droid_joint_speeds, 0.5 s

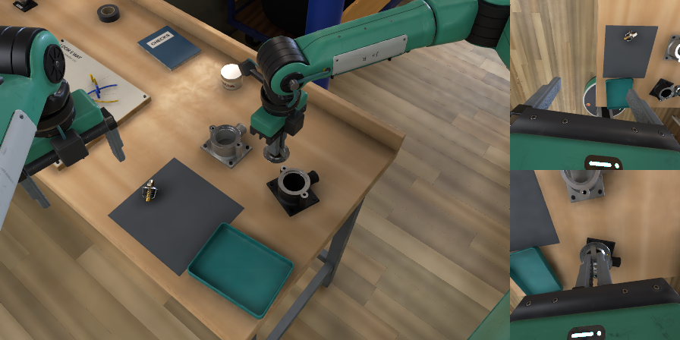R joints 88 28 -94 96 -92 85 -122, 594 -86 121, 0 1 -100, 17 -99 -1, 8. L joints 105 42 -93 88 101 -98 46, 645 256 295, 0 0 -100, 0 -100 0, 110. Torso joints 666. Camera 212 307 823, 43 -38 -82, -66 -75 0

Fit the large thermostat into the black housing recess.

[-0.03, 0.10, -0.02, 0.26, -0.06, -0.02, 0.16, 1.00, 0.00, 0.00, 0.00, 0.00, 0.00, 0.00, 0.00, 0.00, 0.000]
